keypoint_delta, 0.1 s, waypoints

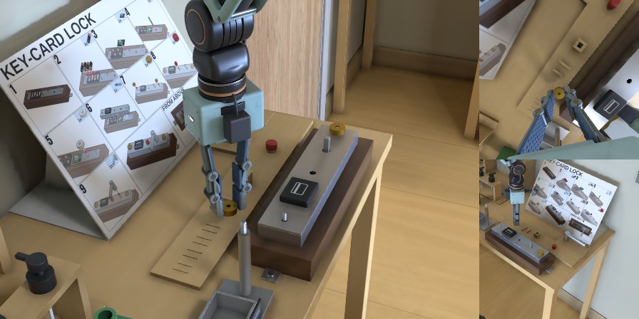R -34 602 780, 0 100 0, 89 0 46, 24. Base. Camera 668, -2 56 83, 100 3 0

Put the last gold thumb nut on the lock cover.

R521477487533499486470499513 B500500500
